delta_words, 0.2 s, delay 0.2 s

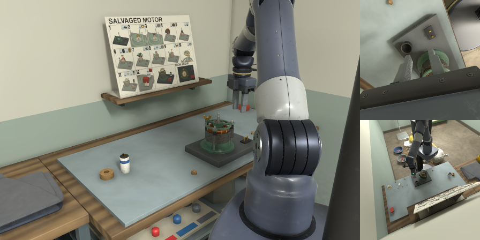R 222 350 1066, -1 100 -1, 46 0 -89, 35. Base. Camera 514, 0 35 94, 100 0 0

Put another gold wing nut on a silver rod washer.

R right 55 down 32 away 13 ccw 31 close 3 B500500500
